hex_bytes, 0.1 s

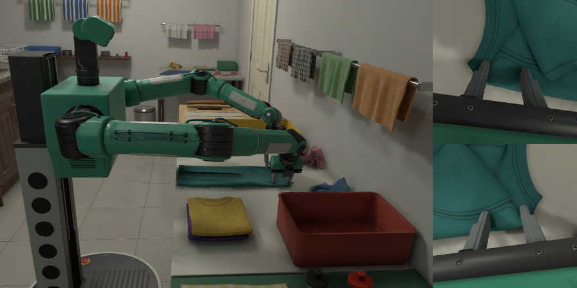R 264 589 1228, -3 90 43, 100 -1 9, 43. L 256 588 1363, 5 90 -42, -100 1 -10, 44. Base. Camera 610, 1 34 94, 100 -3 0

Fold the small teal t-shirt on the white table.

8057FE80D8008008009C880480481580080080099C800800800
